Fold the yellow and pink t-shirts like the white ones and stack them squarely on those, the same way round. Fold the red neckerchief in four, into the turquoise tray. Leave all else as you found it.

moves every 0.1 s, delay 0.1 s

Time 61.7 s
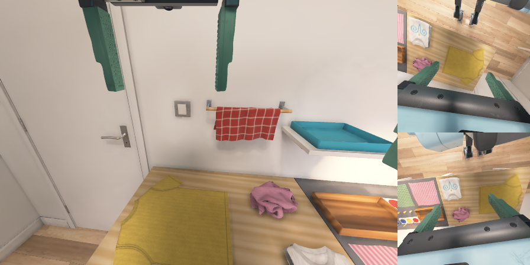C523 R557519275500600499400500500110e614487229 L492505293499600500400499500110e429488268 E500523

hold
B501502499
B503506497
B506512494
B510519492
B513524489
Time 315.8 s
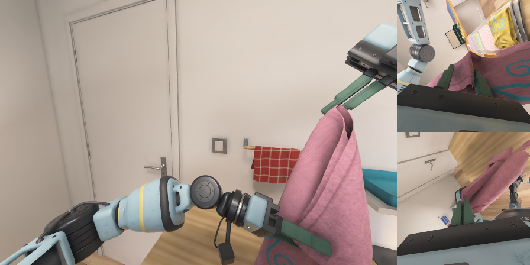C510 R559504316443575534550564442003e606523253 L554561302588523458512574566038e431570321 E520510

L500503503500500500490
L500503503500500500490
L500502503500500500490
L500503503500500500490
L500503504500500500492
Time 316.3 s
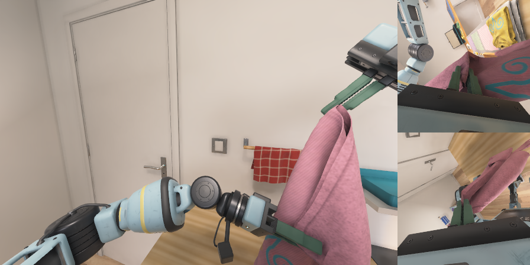C510 R559504316443575534550564442003e606523253 L554562304588522458512575566015e431571321 E520510

L500503504500500500493
L500502503500500500495
hold
hold
L500501500
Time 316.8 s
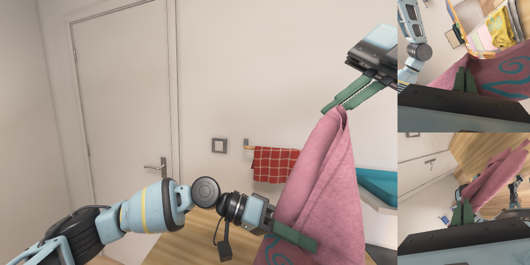C510 R559504316443575534550564442003e606524253 L554563305588522458512575565003e431572320 E520510

hold
hold
hold
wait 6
L498499500502500500500
R500500499500501500500 L495499501504501499500
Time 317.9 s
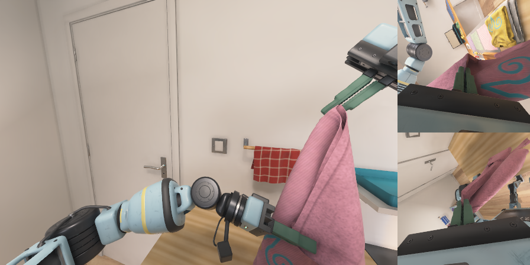C510 R559504316443575534550564442003e606524253 L554563305588523458512574566003e431572320 E520510

R499501499499503500500 L491498501507502498500
R498502498498505499500 L487497502510502498500
R498502498497506499500 L484496503513503498500
R498502497497507499500 L481495503515504498500
R498502497498507499500 L480494503515503499500e484490499
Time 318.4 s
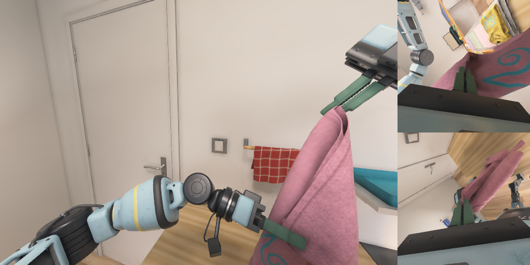C510 R558505316446577535547562437003e606523253 L548562306587526459517563576003e427572320 E520510

R498502496498507499500 L480492504515503499500e483487499
R497502496497508500500 L480492504515503500500
R497503497497509500500 L480492504514503501500
R497502497497508499500 L479492505513503502500
R497502496497508499500 L479492506512502503500
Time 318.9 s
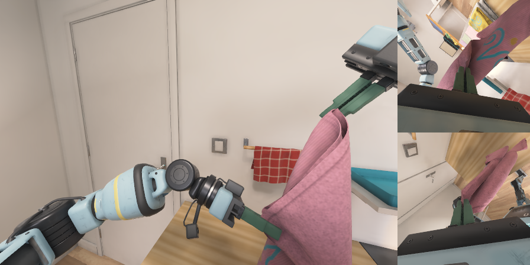C510 R557506314453579539537558428003e608523251 L537558308585536463522540589003e418566319 E520510

R496503496497509499500 L479490506512501504500
R496503496497510499500 L479488506512501504500
R496502496497510499500 L478487506513501505500
R496502495498510499500 L478487507513500506500
R495503495498510499500 L477485507514499507500e488475495
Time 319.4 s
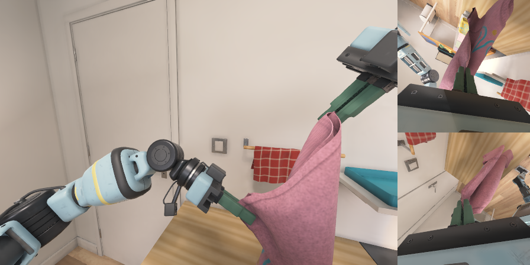C510 R554508312462582543524553419003e608521250 L525552312581552472522518596003e410556317 E520510

R495503495498510499500 L477485507514499508500
R495503495497510498500 L477484506514499508500
R495503495498511498500e498492496 L478484507514499508500
R494503495498511499500e499492495 L477483508514499509500
R495503495499510499500 L477483507513499509500
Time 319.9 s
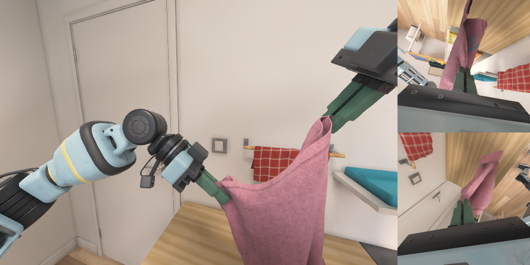C510 R552510309474585546509550414003e607517248 L512544316572568489519496598003e405544314 E520510

R495503495499510499500 L478483507513499509500
R495503496499510500500 L479484508513498509500
R495503496499510500500 L479483508512498509500
R495503496499510499500 L479483507511499509500
R495503496500510499500 L479483507511499509500
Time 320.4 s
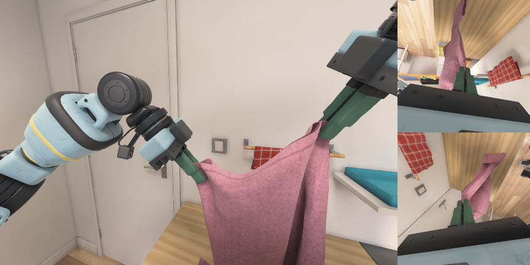C510 R549511307482586548494548413003e606516248 L501536320561579506519478596003e404536312 E520510

R495503496500510500500 L479482507511498509500
R496503496500509500500 L479482508511498509500e498482492
R496503496500509500500 L479482508511498509500e497482491
R495503496500510500500 L479482507511498509500
R495503496501510499500 L479481507511498509500
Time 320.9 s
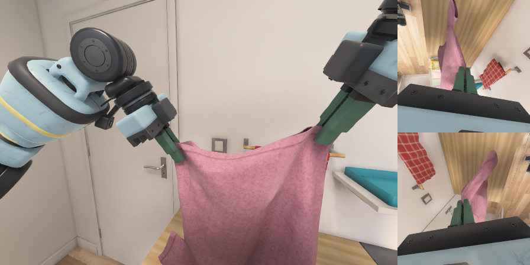C510 R547513304493586551478548415003e603512247 L489525324545585526522461589003e403526307 E520510

R495503496501508499500 L481483507510498509500
R496503497501507500500 L485486506509498508500
R498502498500505501500 L489490504506498505500
R499501499500503500500 L493493502503499503500
hold
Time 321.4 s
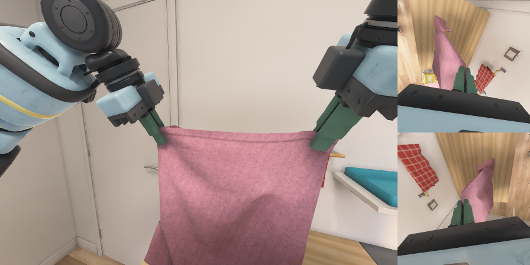C510 R545514303500585552467549419003e602510247 L480517327533585540524451584003e403521305 E520510

R499500500 L500499501501500500500
L500500500501500500500
L500500500
hold
hold
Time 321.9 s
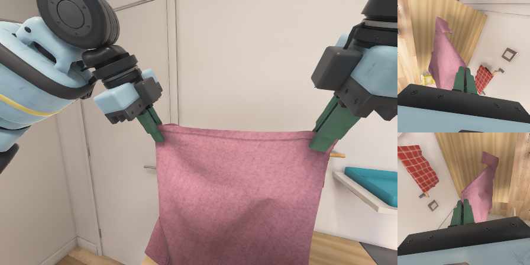C510 R544514303501585552467550420003e601510247 L480517327532585541525450583003e403521305 E520510

hold
hold
E499504
E494520
E488542
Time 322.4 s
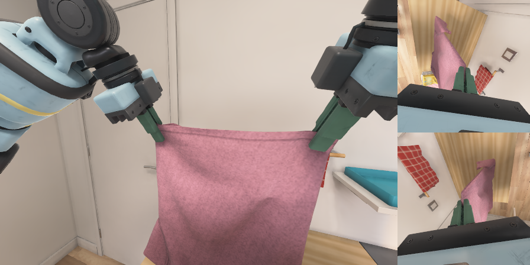C510 R544514303501585552467550420003e601510247 L480517327532585541525450583003e403520305 E520510

E484555
E487546
hold
hold
hold
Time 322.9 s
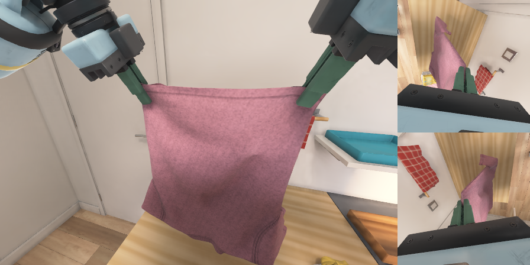C523 R540509306498585552472550418003e600505254 L474512326530585543520450584003e399515299 E516523

hold
hold
hold
hold
hold
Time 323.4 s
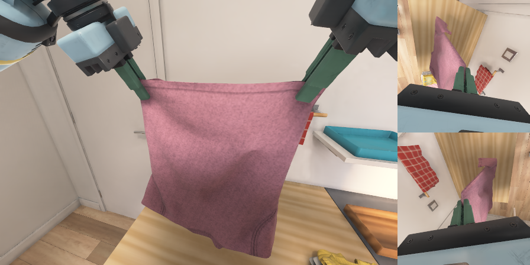C523 R539509306498585552472550418003e600505254 L474512326530585543520450585003e398515299 E516523

hold
hold
hold
hold
hold
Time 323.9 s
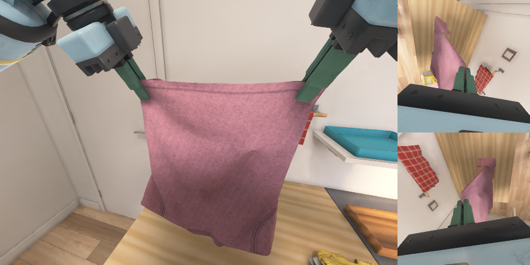C523 R539509306498585552472550418003e600505254 L474512326530585543520450585003e398515299 E516523

hold
hold
hold
hold
R500502499499500501500e502497496 L500502499499500500500
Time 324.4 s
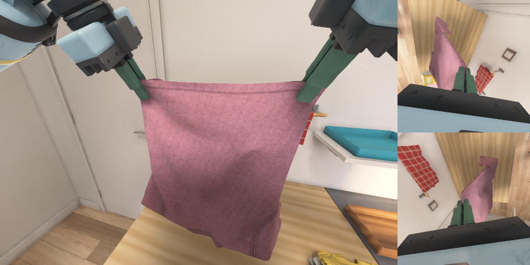C523 R539509306498585552472550418003e600505254 L474512326530585543520450585003e398515299 E516523

R500505497497500501500e503496494 L499505497497500501500
R499510495495500501500e503497495 L498511495494501502500
R498515494492499502500e503502499 L497516494492501503500e495501498
R498519493489499503500e503507503 L497520492490501503500e492499495
R498522492488499504500e504511506 L496522491489501503500
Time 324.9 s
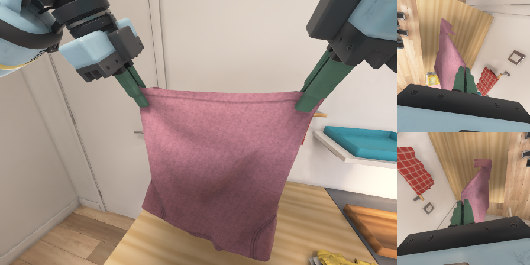C523 R539514303495590544472541413003e602505253 L473517324527590535522459589003e397516298 E516523

R498523491487499504500e504511506 L496522490488501503500
R498523491487499503500e504506502 L496523490487501504500
R498523490487499503500e505504499 L496523490487501504500
R497523490488499504500e505508502 L496523490488501504500
R497523491488499504500e504512505 L496523490488501503500e496507502
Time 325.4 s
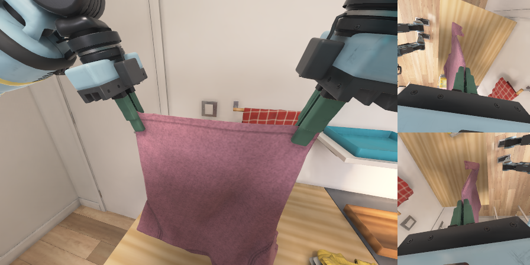C523 R538527298488597522471518406003e604510254 L471529318522597513525482595003e395520300 E516523

R498522491488499503500 L496522491488502503500e496503499
R498520492489499503500 L496521491489502503500e496503499
R498517493490499503500 L497518492490501503500
R499512495493499502500 L498512495493500502500
R500508497496499501500 L499507497496500501500
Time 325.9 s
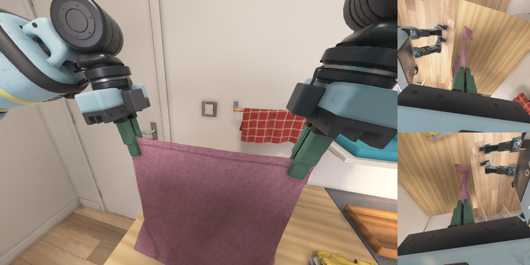C523 R536538294482598502473497404003e606516257 L469541314516598493528502596003e394523300 E516523

R500503498498500500500 L499503498498500501500
R500500499499500500500
L500500500
hold
hold
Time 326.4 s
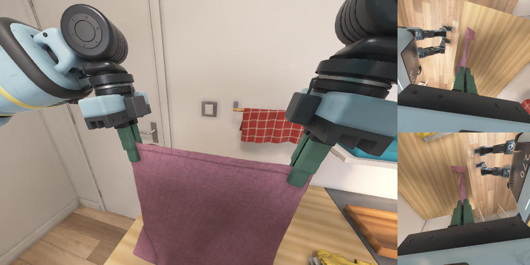C523 R536539294482598500473495404003e606517257 L469542313515598490528505596003e394524300 E516523

hold
hold
hold
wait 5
R499502496 L500501495
R499504490 L500503490
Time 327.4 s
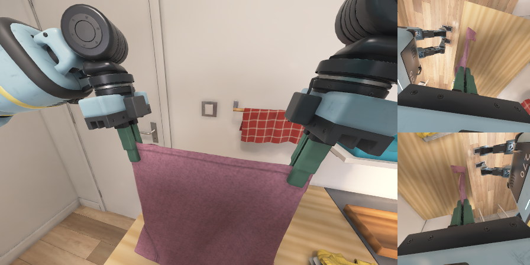C523 R536539294482598500473495404003e606517257 L469542313515598490528505596003e394524300 E516523

R500507484 L499507484
R500511481 L500511482
R501517488499500500500 L502517488499500500500
R503522499498500501500 L503523499498501500500
R505526510496500501500 L504526510497500501500
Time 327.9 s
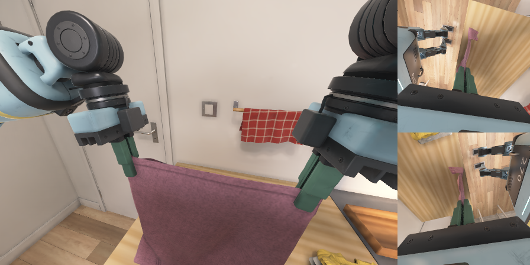C523 R536545287482598499473494404003e611521256 L469548306515598490528505596003e391527300 E516523

R505526517496500501500e503515505 L505526516496500501500e503508505
R504523521497499501500e499513507 L505523520496500501500e505507506
R503520522497499501500e498513508 L503521522497501501500
R503520525497500501500 L502520525498501501500
R502519527 L502520526498500500500
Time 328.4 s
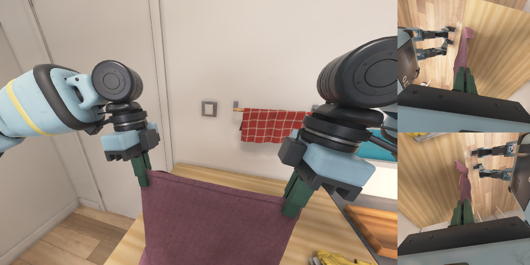C523 R539558296480598493474487404003e610528260 L471561316513598484529512595003e394532304 E516523

R502519527499500500500 L502519526
R501519525 L501519525
R501519524 L501519525500500501500
R500519525 L500519525
R500519525 L500519525
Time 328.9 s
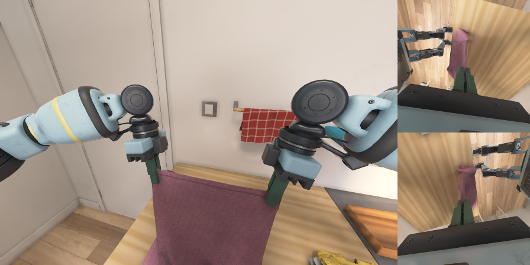C523 R540568309480598491474486404003e606534265 L472570328513597482529514595003e397537306 E516523

R500519525e490507509 L500519525e507505504
R500519525e490507508 L500519524
R501518524e489509509 L501519524
R502519524e489510508 L502520523
R504519524e489508507 L503519524
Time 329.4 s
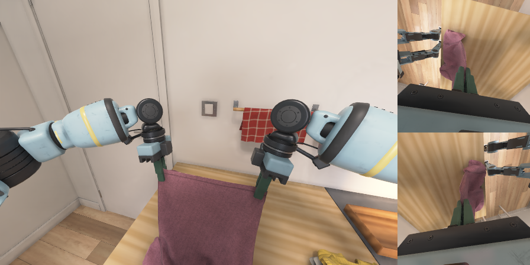C523 R540578323480598491474486404003e599539271 L472581343513597482529514595003e403541310 E516523

R504521524 L504520524
R504521524 L504521523
R505521523 L505521523
R505519523 L505520523
R505518520 L504518520
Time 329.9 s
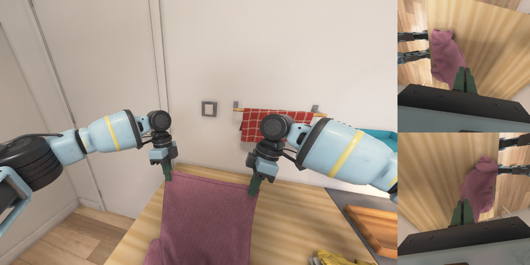C523 R542589335480598491474486404003e593544275 L474592354513597482529514595003e409545313 E516523

R504516517 L504516517
R503512512 L503511512
R502507508 L502507508
hold
hold
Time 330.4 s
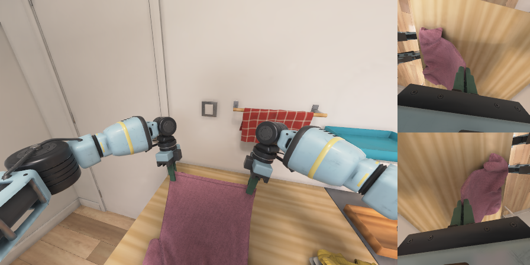C523 R544597343480598491474486404003e586548278 L476599363513598482528514595003e417549316 E516523

R500500500
L500500500
hold
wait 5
E497510
E491536
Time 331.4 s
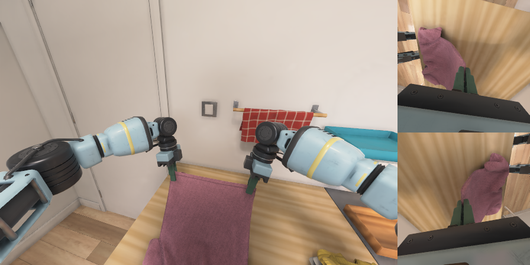C523 R544597344480598491474486404003e586548278 L476599363513598482528514595003e417549316 E516523

E482568
E476595
E473604
E476591
E484560
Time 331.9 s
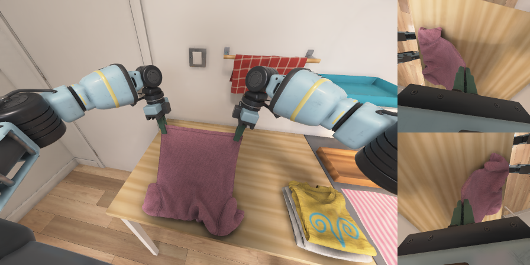C546 R532588350481598489484486402003e581540290 L463591363515598484519514597003e408540310 E510546

hold
hold
hold
hold
hold
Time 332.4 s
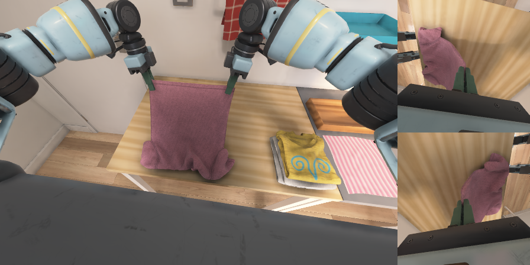C555 R527585354482598489488486402003e578537295 L458588364515598484515514598003e405538309 E508555

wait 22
R500496498 L500496498
R500490495501500500500 L500490495501500500500
R501480490503501500500 L500480490503500500500
R501471485504501500500e520483493 L501471486504499499500e484485492
R501464481504500500500e520478492 L501464482504499499500e483482490
R500461478504500499500e518478491 L501461479504500499500e484481489
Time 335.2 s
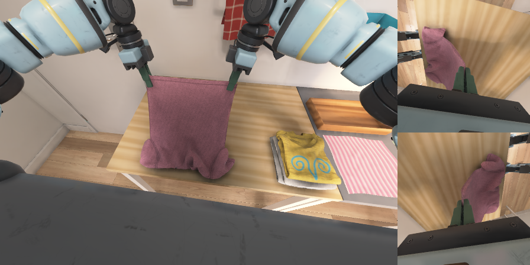C555 R527575349482598494487491401003e586530292 L458578359516598489514509599003e398532305 E508555

R500461477504500499500e517480490 L500461477504500499500
R500460477504500500500e515479490 L499460476504500499500
R500461476503500500500e513478489 L499461476503500500500
R499460475503500500500 L500461476503500500500
R499462475503500499500 L499461475503500499500
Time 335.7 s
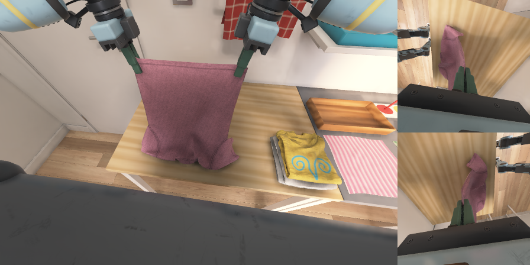C555 R527554336482598502486499401003e594518286 L458556346517599497514501599003e391522299 E508555

R498465474503501499500 L498464475503499499500
R498463473503501499500 L498462474503499499500
R498463472503500500500 L498463473503500500500
R498464472503500500500e504478488 L498464472503500500500e495482488
R498465472502500500500e502477487 L498465472502500500500
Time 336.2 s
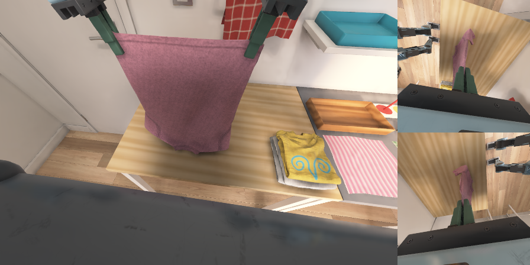C555 R526534322483598508486505401003e597507280 L457536332518598503513494599003e386514293 E508555

R498468474502500499500 L498468474502500500500
R498473477 L498473478
R498481484 L498481484
R498489490 L499489490500500500500
R499496496 L500495496
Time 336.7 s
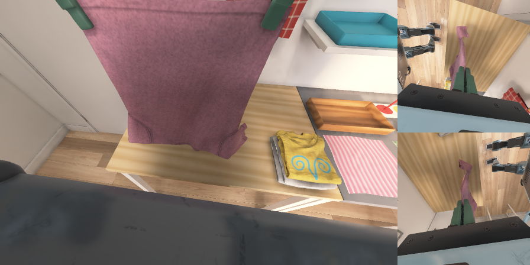C555 R525519310484598510485508401003e596500276 L455522320518598506513492599003e385509289 E508555

R500499499501500500500
hold
hold
hold
hold
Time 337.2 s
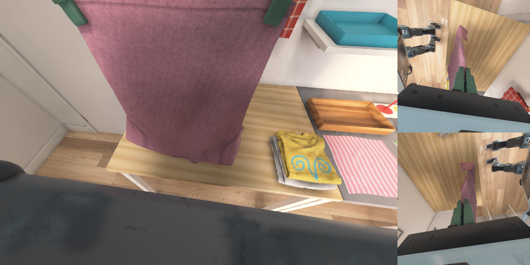C555 R525519309484598511485509401003e596499276 L455521319518598506513492599003e385508289 E508555

hold
hold
B498500500
B488500500
B473500500
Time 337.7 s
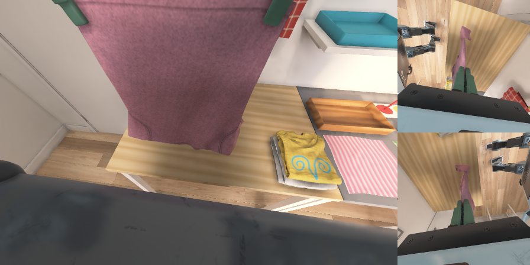C555 R525519310484598511485509401003e596499274 L455521319518598506513492599003e385508287 E508555

B458500501
B449500501
B447499501
B451499501
B463500501
